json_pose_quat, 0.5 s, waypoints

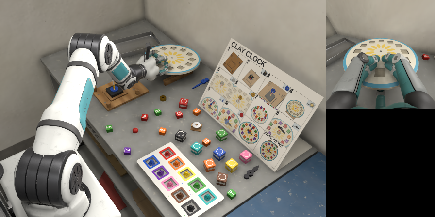R 711 537 881, 89 34 -31, -3 -64 -77, 25, tips 0 -17 147, 17 -5 147, 12 12 147, -16 22 150, -15 -7 147. Base. Camera 2 -549 1838, 40 61 -69, 82 -57 -3
{"arm": {"position": [0.711, 0.537, 0.881], "rotation": [0.356, -0.776, 0.231, -0.466], "gripper": 0.025, "thumb": [0.000, -0.017, 0.147], "index": [0.017, -0.005, 0.147], "middle": [0.012, 0.012, 0.147], "ring": [-0.016, 0.022, 0.150], "little": [-0.015, -0.007, 0.147]}, "base": [0.000, 0.000, 0.000]}

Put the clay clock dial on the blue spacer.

{"arm": {"position": [0.710, 0.537, 0.896], "rotation": [0.363, -0.768, 0.229, -0.475], "gripper": 0.022, "index": [0.016, -0.005, 0.147], "middle": [0.006, 0.023, 0.147], "ring": [0.010, -0.012, 0.121], "little": [-0.025, 0.001, 0.148]}}
